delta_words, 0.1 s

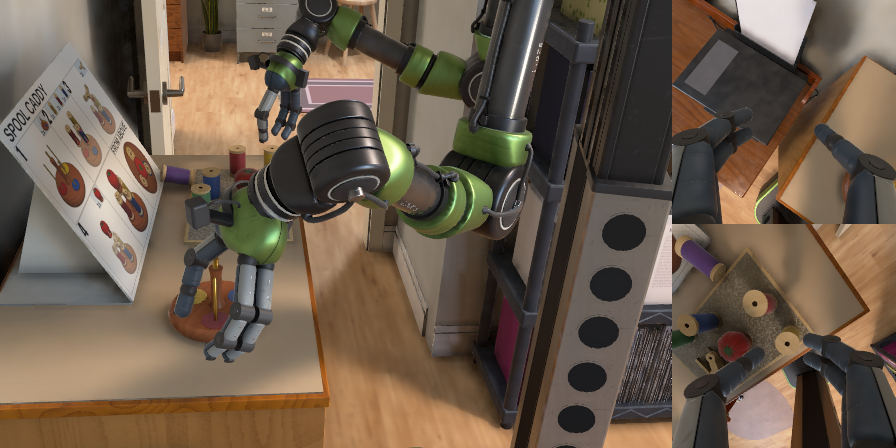R -94 548 1374, -18 98 -8, 47 15 87, 42, tips 0 -30 145, 12 29 146, -12 29 147. L -112 471 647, -41 87 -29, -58 0 81, 67, tips 0 43 145, 12 -42 146, -12 -42 146. Base. Camera 1629, 2 47 88, 100 -5 0

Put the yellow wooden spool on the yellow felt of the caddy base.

R right 1 down 1 near 2 tipaway 5 ccw 6 tipleft 7 close 1t500501500i500500500m500500500 L right 0 open 1t500500500i500500500m500500500 B500500500
